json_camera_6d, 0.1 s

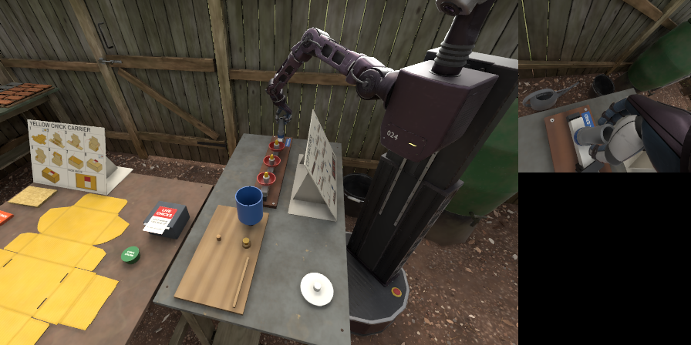R 117 -267 1244, -22 79 57, 92 -2 39, 28, tips 13 19 105, 20 60 105, 6 59 105, -9 34 56, -18 33 50. Base. Camera 758, -3 -76 -65
{"arm": {"position": [0.117, -0.267, 1.244], "rotation": [-0.317, -0.611, 0.725, 0.922, -0.020, 0.386], "gripper": 0.028, "thumb": [0.013, 0.019, 0.105], "index": [0.020, 0.060, 0.105], "middle": [0.006, 0.059, 0.105], "ring": [-0.009, 0.034, 0.056], "little": [-0.018, 0.033, 0.050]}, "base": [0.000, 0.000, 0.000]}

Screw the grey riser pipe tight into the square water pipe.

{"arm": {"position": [0.117, -0.267, 1.245], "rotation": [-0.292, -0.616, 0.731, 0.930, -0.004, 0.368], "gripper": 0.006, "thumb": [0.013, 0.027, 0.105], "index": [0.020, 0.051, 0.105], "middle": [0.006, 0.051, 0.105], "ring": [-0.009, 0.034, 0.055], "little": [-0.018, 0.033, 0.050]}, "base": [0.000, 0.000, 0.000]}
